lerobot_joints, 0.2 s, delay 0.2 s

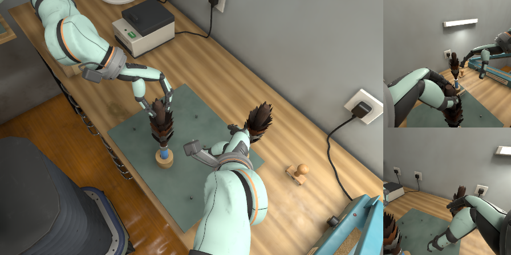R joints 77 90 -63 107 120 -44 53, 538 -238 282, -4 61 -79, 100 7 0, 80, tips 12 -7 104, 18 86 105, 3 85 105. L joints 105 40 -73 110 76 -69 132, 473 -118 305, -3 -60 -80, -100 9 -3, 16, tips 15 -23 104, 18 -51 105, 3 -53 105. Torso joints 223. Base. Camera 336 -392 764, 32 38 -87, 82 -57 5
{"right_j1.pos": 76.6, "right_j2.pos": 89.7, "right_j3.pos": -62.7, "right_j4.pos": 107.4, "right_j5.pos": 119.6, "right_j6.pos": -43.7, "right_j7.pos": 52.6, "right_grip.pos": 99, "right_thumb_x.pos": 12.3, "right_thumb_y.pos": -6.9, "right_thumb_z.pos": 104.0, "right_index_x.pos": 17.6, "right_index_y.pos": 85.6, "right_index_z.pos": 105.2, "right_middle_x.pos": 3.4, "right_middle_y.pos": 85.3, "right_middle_z.pos": 105.3, "left_j1.pos": 104.7, "left_j2.pos": 39.6, "left_j3.pos": -73.4, "left_j4.pos": 110.0, "left_j5.pos": 76.3, "left_j6.pos": -68.7, "left_j7.pos": 132.1, "left_grip.pos": 20, "left_thumb_x.pos": 15.0, "left_thumb_y.pos": -23.4, "left_thumb_z.pos": 104.5, "left_index_x.pos": 18.4, "left_index_y.pos": -51.3, "left_index_z.pos": 105.0, "left_middle_x.pos": 3.1, "left_middle_y.pos": -52.5, "left_middle_z.pos": 104.8, "t1.pos": 223.2, "forward.pos": 0.0, "left.pos": 0.0, "turn_left.pos": 0.0}

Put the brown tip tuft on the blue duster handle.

{"right_j1.pos": 76.6, "right_j2.pos": 89.6, "right_j3.pos": -62.7, "right_j4.pos": 107.2, "right_j5.pos": 119.7, "right_j6.pos": -43.8, "right_j7.pos": 52.5, "right_grip.pos": 99, "right_thumb_x.pos": 12.4, "right_thumb_y.pos": -6.9, "right_thumb_z.pos": 104.0, "right_index_x.pos": 17.6, "right_index_y.pos": 85.6, "right_index_z.pos": 105.2, "right_middle_x.pos": 3.4, "right_middle_y.pos": 85.5, "right_middle_z.pos": 105.3, "left_j1.pos": 103.2, "left_j2.pos": 38.9, "left_j3.pos": -74.1, "left_j4.pos": 110.0, "left_j5.pos": 74.3, "left_j6.pos": -68.4, "left_j7.pos": 132.5, "left_grip.pos": 0, "left_thumb_x.pos": 15.5, "left_thumb_y.pos": -49.6, "left_thumb_z.pos": 94.4, "left_index_x.pos": 17.2, "left_index_y.pos": -35.2, "left_index_z.pos": 98.1, "left_middle_x.pos": 3.8, "left_middle_y.pos": -44.2, "left_middle_z.pos": 101.9, "t1.pos": 222.8, "forward.pos": -0.1, "left.pos": 0.0, "turn_left.pos": 0.0}
